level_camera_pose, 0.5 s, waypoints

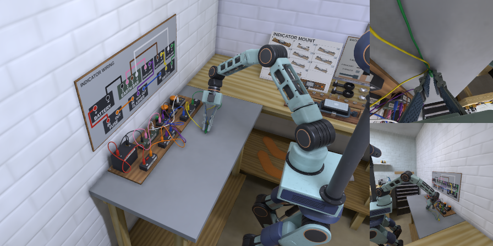R 114 985 1174, -19 79 -59, 95 0 -30, 11. Base. Camera 1009, 0 63 77, 100 0 0
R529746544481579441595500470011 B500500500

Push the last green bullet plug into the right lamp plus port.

R529743543481579441595500470000
